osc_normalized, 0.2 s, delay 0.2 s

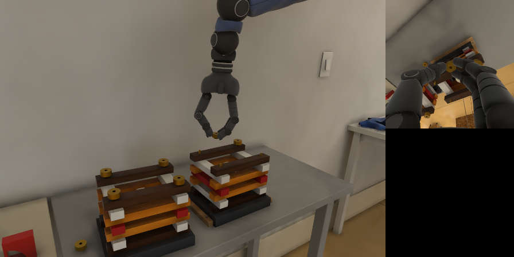R 725 -258 196, 2 5 -100, -79 -62 -5, 12, tips 0 -19 176, 15 16 178, -15 15 178. Base. Camera 261 379 456, 63 -72 -31, -75 -66 2

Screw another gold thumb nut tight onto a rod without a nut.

[-0.152, -0.033, 0.012, -0.004, -0.009, 0.437, 1.00, 0.000, 0.000, 0.000, 0.000, 0.000, 0.000, 0.000, 0.000, 0.000, 0.000, 0.000, 0.000]
